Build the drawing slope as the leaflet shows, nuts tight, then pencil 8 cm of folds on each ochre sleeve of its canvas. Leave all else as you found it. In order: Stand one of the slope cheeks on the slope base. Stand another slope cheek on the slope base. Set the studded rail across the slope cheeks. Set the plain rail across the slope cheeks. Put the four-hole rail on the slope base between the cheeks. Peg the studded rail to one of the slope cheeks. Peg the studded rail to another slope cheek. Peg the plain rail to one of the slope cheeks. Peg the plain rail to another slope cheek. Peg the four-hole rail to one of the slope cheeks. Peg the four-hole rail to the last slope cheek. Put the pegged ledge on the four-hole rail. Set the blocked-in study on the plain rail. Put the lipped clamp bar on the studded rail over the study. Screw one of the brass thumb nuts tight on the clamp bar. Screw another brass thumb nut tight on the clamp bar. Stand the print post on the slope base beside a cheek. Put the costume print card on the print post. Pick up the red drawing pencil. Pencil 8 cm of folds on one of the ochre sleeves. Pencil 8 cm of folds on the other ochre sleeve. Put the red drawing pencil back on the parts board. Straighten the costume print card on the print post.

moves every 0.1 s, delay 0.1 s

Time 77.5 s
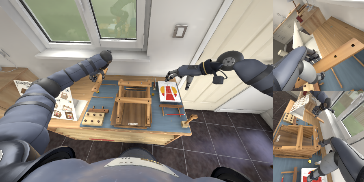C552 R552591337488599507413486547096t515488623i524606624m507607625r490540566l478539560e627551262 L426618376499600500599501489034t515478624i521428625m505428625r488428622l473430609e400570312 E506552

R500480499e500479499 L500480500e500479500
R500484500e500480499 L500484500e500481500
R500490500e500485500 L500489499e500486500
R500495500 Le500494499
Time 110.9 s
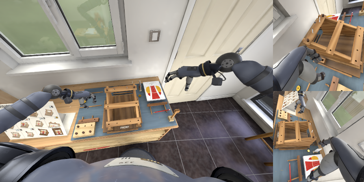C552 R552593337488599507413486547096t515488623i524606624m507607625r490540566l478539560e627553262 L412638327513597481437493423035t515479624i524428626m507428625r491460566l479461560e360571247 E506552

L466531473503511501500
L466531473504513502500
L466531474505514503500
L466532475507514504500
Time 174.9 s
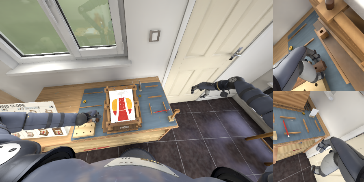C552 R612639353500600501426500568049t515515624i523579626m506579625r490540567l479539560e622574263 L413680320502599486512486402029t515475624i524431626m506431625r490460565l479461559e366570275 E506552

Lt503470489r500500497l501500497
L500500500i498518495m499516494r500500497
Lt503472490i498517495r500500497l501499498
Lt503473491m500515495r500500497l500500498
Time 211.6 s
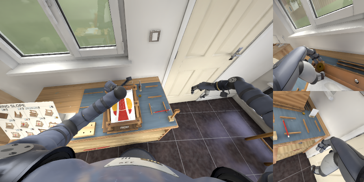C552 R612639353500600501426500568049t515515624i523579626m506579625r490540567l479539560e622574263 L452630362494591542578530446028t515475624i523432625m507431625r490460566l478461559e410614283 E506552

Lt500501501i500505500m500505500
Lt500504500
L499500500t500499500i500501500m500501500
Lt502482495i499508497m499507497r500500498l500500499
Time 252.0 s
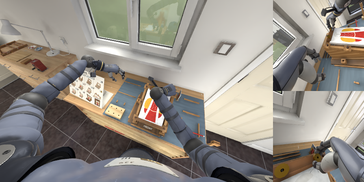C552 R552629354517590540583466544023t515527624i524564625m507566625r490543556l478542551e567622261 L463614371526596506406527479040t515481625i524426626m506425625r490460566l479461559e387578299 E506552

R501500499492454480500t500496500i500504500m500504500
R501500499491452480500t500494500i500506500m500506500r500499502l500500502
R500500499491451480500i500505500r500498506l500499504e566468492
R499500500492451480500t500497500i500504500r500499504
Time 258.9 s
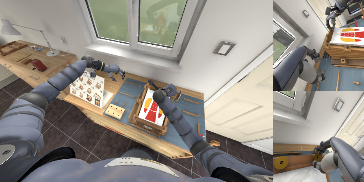C552 R552630354516590540585467541019t515529624i524563625m506564625r490543556l478542551e567622262 L463614371526596506406526479040t515481625i524426626m506425625r490460566l479461559e387579299 E506552

Rt503514496
hold
Rt503510497i499495498m500495498
R499500499t500504499i500498499m500498499
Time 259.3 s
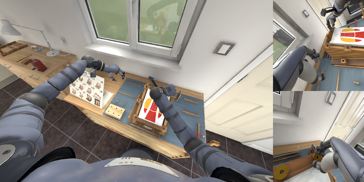C552 R552630354516590540590470532019t515529624i524563625m507564626r490543556l478542551e563622264 L463614371526596506406526479040t515481625i524426626m506425625r490460566l479461559e386579299 E506552

R499499499499497499500t499500500i500501500m500501500
R500498499496481492500t499498500i500502500m500502500
R500499500493462484500t499497500i500503500m500503500
R501500499492454480500t500496500i500504500m500504500e563486485
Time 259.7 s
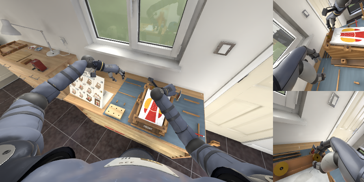C552 R552629354516591539579464550024t515527624i524565625m507566626r490543556l478542551e574621260 L463614371526596506406527479040t515481625i524426626m506425625r490460566l479461559e387579299 E506552

R501500499492452480500t500493500i500506500m500507500r500499502l500499501
R500500500491451480500t500495500m500505500r500498506l500498505
R499500500491451480500t500498500r500498504l500499504e561458497
R499499500492452480500i500502500r500497504l501499506
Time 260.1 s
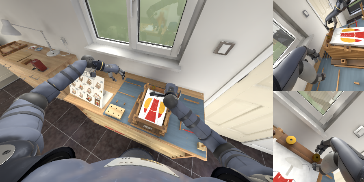C552 R551629354517591539512459590036t514521624i524571625m507572626r490541559l478540554e600608257 L463614371526596506406526479040t515481625i524426626m506425625r490460566l479461559e386578299 E506552

R500499500492452480500r500498504
R501500499491453481500l501499504
R501499500491455482500l500500502
R501498501492458483500r500501502
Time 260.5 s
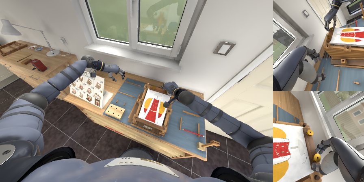C552 R551630354517590539446475581036t515521624i524573625m507573626r490539564l479539558e614591260 L463614371526596506406526479040t515481625i524426626m506425625r490460566l479461559e387579299 E506552

R501498501493461485500
R501499501493463485500e502464525
R501499501493462485500e496465529
R500498501493461484500e490470531
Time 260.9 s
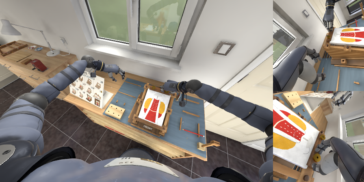C552 R551630354517590539407502537036t515521624i524573625m507573626r490540565l479539559e619573270 L463614371526596506406526479040t515481625i524426626m506425625r490460566l479461559e387579299 E506552

R500498501492459483500
R499499500491456481500
R499499500491453480500
R499499500491452479500e467488536
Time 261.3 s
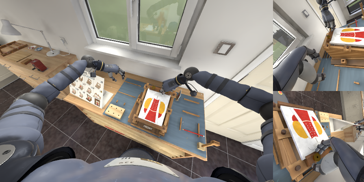C552 R552629354516590540407528475036t515521624i524573625m507573626r490540566l479539559e612565283 L463614371526596506406526479040t515481625i524426626m506425625r490460566l479461559e386579299 E506552

R499499500491452479500
R499499500491452478500
R500500500491452478500
R500499501491453478500e464488524
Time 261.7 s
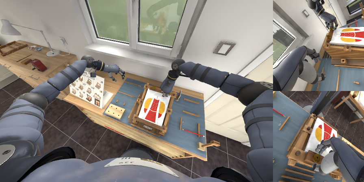C552 R551629354515591539470542415036t515521624i524573625m507573626r490540566l479539559e594560300 L463614371526596506406526479040t515481625i524426626m506425625r490460566l479461559e387579299 E506552

R500499501492453478500
R500499500492452478500
R500499500492452478500e474488513
R500499500492453478500
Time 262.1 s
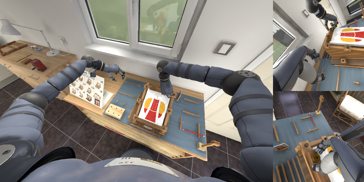C552 R552629354516591539547528416036t515521624i524573625m507573626r490540566l479539559e583554307 L463614371526596506406526479040t515481625i524426626m506425625r490460566l479461559e387578299 E506552

R500499500494465484500
R500500500497484493500
hold
hold
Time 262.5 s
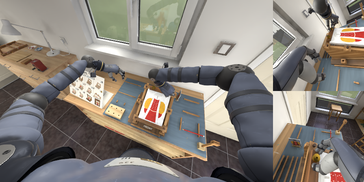C552 R552629354516591539580511441036t515521624i524573625m507573626r490540566l479539559e580552308 L463614371526596506406526479040t515481625i524426626m506425625r490460566l479461559e387579299 E506552

R500500500t500501500m500498499
Rt500505500i499491500m500494499
R499501500i500490500
R500501500t500505500i500495500m500495500
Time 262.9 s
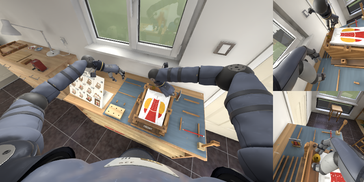C552 R552629354516591539580511441030t515524624i524568625m507569625r490540566l479539559e579552308 L463614371526596506406526479040t515481625i524426626m506425625r490460566l479461559e387579299 E506552

Rt500504500i500497500m500496500
Rt500504500i499500500m500496500
Rt501512496i499493498m499496498r500500499l500500499
Rt503525491i498487496m499491496r500500497l500500497
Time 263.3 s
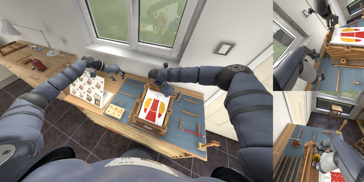C552 R551630354516591539580511441022t514527625i524565625m507565625r490540566l479539559e579552308 L463614371526596506406526479040t515481625i524426626m506425625r490460566l479461559e387579299 E506552

Rt504529489i498485495m499489495l501500497
R500500500500501500500t503525491i498487496m500490496r500500497
R500500499501507503500i498486496m500489496r500500497l501501498
R501500500503516507500t504522492i498487496m500490496l501501498
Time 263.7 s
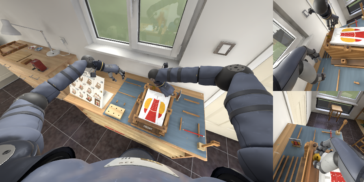C552 R551630354517591539579512440019t514530624i524563625m506564624r490540562l479539556e579553308 L463614371526596506406526479040t515481625i524426626m506425625r490460566l479461559e387579299 E506552

R501500500506529512500t504520493i498488496m500491496r500500497l500500498
R500500500507540517500t504518495i498490497m500493497r500500497l500500498
R500500500508545520500t504516495i499491497l500500498e521507490
R501500500509547521500t503515496m499494498r500501498l500501498
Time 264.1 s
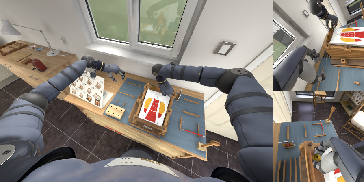C552 R552630354517590539546528416019t514529624i524563625m507563624r490540559l479540554e583556306 L463614371526596506406526479040t515481625i524426626m506425625r490460566l479461559e387579299 E506552

R501500500509547521500t503514496i499492497m499495498l500501498
R500500500508546521500i498492498
R500501500508546521500r499501499l500501499e534508476
R500501500509546521500t503516496i498491498m500494498
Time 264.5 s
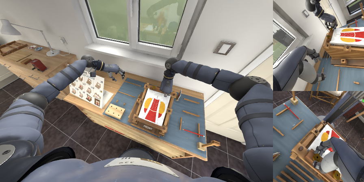C552 R551629354517591538462542418020t515529624i524563625m506564624r490541557l478541551e599560297 L463614371526596506406526479040t515481625i524426626m506425625r490460566l479461559e387578299 E506552

R500500499509546520500
R500500500509546520500i499490497r500502499
R500501500509546521500
R500501500509546521500t502515496i499491497m500495498e527507465
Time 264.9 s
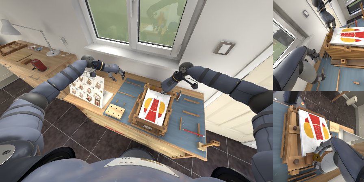C552 R552629354517591538413532463020t515529624i524563626m506564624r490542556l478542551e609564287 L463614371526596506406526479040t515481625i524426626m506425625r490460566l479461559e387579299 E506552

R500501500509544519500t502514496i498492497
R499501500508541518500t502512497i498493498m500496499e514524468
R499501500508539517500e506538468
R500501500507537516500t503513497
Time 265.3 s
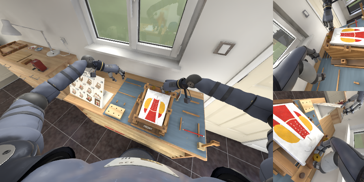C552 R552630354516591539405505529020t514528624i524563625m506564624r490543556l478542551e619570273 L463614371526596506406527479040t515481625i524426626m506425625r490460566l479461559e387579299 E506552

R500501500507537516500
R499501500508540517500
R499501500508543518500t502512497
R499501501509546519500
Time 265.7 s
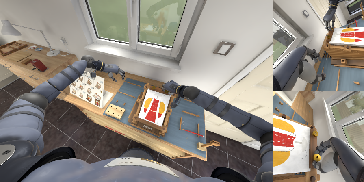C552 R552630354516591539445475580020t514528624i524563625m506564625r490543556l478542551e614592260 L463614371526596506406526479040t515481625i524426626m506425625r490460566l479461559e387579299 E506552

R499501501509547519500
R500500500509548519500t503512497
R500500501508548519500
R499500501508548519500t502511497i499493498m500497499
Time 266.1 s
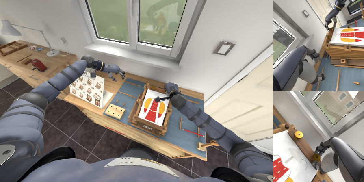C552 R552630354515591539519458589020t515528624i524563625m506564625r490543556l478542551e593613257 L463614371526596506406526479040t515481625i524426626m506425625r490460566l479461559e387579299 E506552

R499501500508548519500i499494498e436527512
R499501500508547519500
R499500500507544518500
R499500500504528511500t502513497i499493498
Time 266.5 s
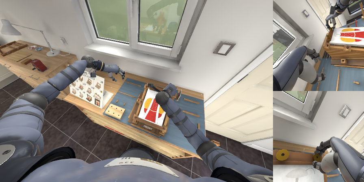C552 R552630354516590540581465547020t514528624i524563625m507564625r490543556l478542551e567622262 L463614371526596506406526479040t515481625i524426626m506425625r490460566l479461559e387579299 E506552

R499500500501510503500t503514496m499496498
hold
R500500499500500500500m500495498
Rt502510498i499494499m500496499
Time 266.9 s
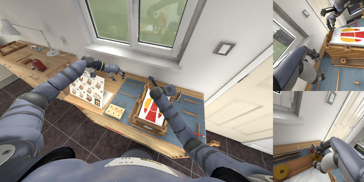C552 R552630354516590539590470532020t514528624i524563625m506564624r490543556l478542551e563622264 L463614371526596506406526479040t515481625i524426626m506425625r490460566l479461559e387579299 E506552

R499499500t500503500i500498500m500499500
R499498500499495498500t499499500i500501500m500501500
R500499500496478491500t500498500i500502500m500502500e530497493
R501499500493461483500t500497500i500503500m500504500
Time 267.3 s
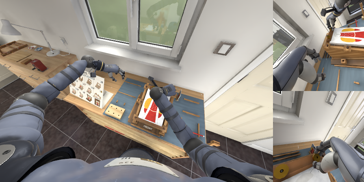C552 R552629354516590539586468539023t514527625i524564626m506565625r490543556l478542551e569622262 L463614371526596506406527479040t515481625i524426626m506425625r490460566l479461559e387579299 E506552

R501500499492454480500t500496500i500504500m500504500
R500500499492452480500t500495500i500507500m500506500r500498504l500498504e565476487
R499500499491451480500t501497500r500499503l500499503
R500500500491451480500t501498500i499503500r500498507l501498506
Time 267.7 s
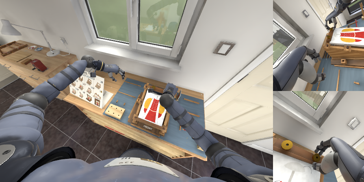C552 R551629354517590539539457581031t514523624i524569626m506569625r490543557l478541552e588616258 L463614371526596506406526479040t515481625i524426626m506425625r490460566l479461559e386579299 E506552

R500500500491451480500r500500504l500500503e556451503
R500499499491452480500r500500504l500500503
R500499499492453481500r500500502l500500502
R500499500492455482500r500500502
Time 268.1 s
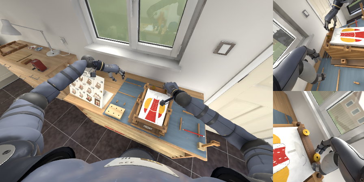C552 R551629354518590539453473584036t515521624i523572626m506572625r490541563l478540557e615591260 L463614371526596506406526479040t515481625i524426626m506425625r490460566l479461559e386579299 E506552

R501499501492458484500
R501498501493461485500r500499501l501500501
R500498501493462485500r500499501e502457528
R500499500492461484500e495457533
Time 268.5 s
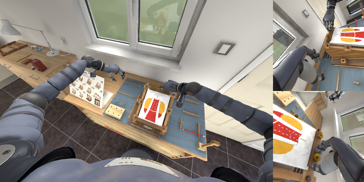C552 R551629354517590540412496548036t515521624i523572626m506572625r490541565l478540559e619577267 L463614371526596506406526479040t515481625i524426626m506425625r490460566l479461559e387579299 E506552

R501498501492459482500r500500501l500499501
R499499501492456481500e480484533
R498499500491453481500
R499499500490452480500
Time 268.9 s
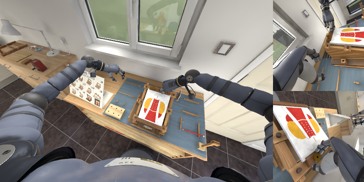C552 R552629354517590540406527478036t515521624i523572626m506572625r490540566l479539560e611563285 L463614371526596506406526479040t515481625i524426626m506425625r490460566l479461559e387579299 E506552

R499499500490452479500
R499499500491452478500e463488534
R499499500491452478500
R500499500491452479500
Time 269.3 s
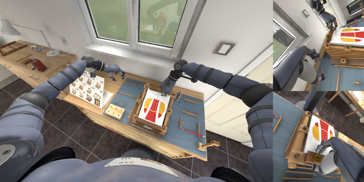C552 R551629354516591539457542420036t515521624i523572626m506572625r490540566l479539560e597558298 L463614371526596506406526479040t515481625i524426626m506425625r490460566l479461559e387579299 E506552

R499499500491452479500e464483523
R500499500492452478500
R500499501492452478500
R500499500492452478500e474489512
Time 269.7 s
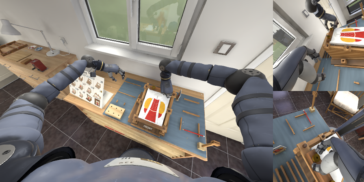C552 R552629354516591539534532412036t515521624i523572626m506572625r490540566l479539560e584553306 L463614371526596506406526479040t515481625i524426626m506425625r490460566l479461559e387578299 E506552

R500499500492455479500
R500499500495471486500
R499500500498489495500
hold
